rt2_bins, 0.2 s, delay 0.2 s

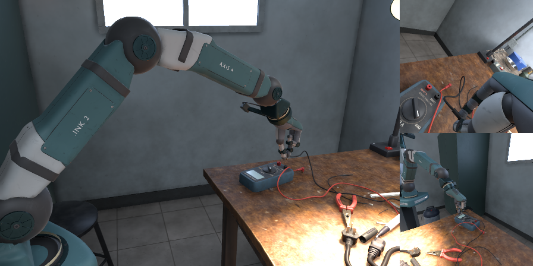R 679 -292 119, 2 -1 -100, 90 -44 2, 0, tips 15 37 124, 16 55 126, 7 45 63. Camera -156 -484 485, 81 47 -35, 50 -86 0

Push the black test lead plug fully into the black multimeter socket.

0 143 131 116 129 127 131 255 128 128 128 128 128 128 128 128 128
